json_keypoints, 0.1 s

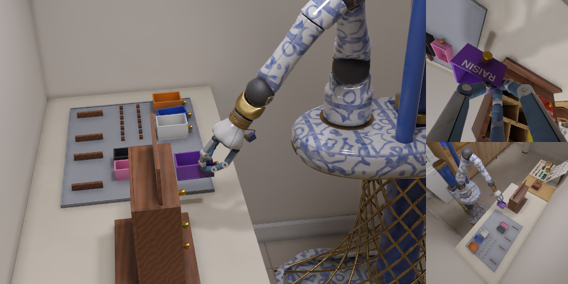R 506 205 949, 57 1 -82, -2 100 0, 0, tips 0 -10 146, 5 4 146, -5 4 145. Base. Camera 634 1663 1871, -9 -86 -50, -99 12 -3
{"arm": {"points": [436.7, 203.8, 1047.4, 505.8, 194.6, 949.2, 505.5, 214.6, 949.1], "thumb": [0.0, -9.8, 146.4], "index": [5.0, 4.2, 145.7], "middle": [-5.3, 4.3, 145.2]}, "base": [0.0, 0.0, 0.000]}

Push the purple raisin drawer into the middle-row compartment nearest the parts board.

{"arm": {"points": [428.6, 262.5, 1061.0, 498.2, 242.7, 963.0, 497.4, 284.3, 962.9], "thumb": [0.0, 12.0, 132.9], "index": [-19.8, -11.6, 124.1], "middle": [19.3, -11.1, 125.0]}, "base": [-0.1, 0.2, 0.000]}
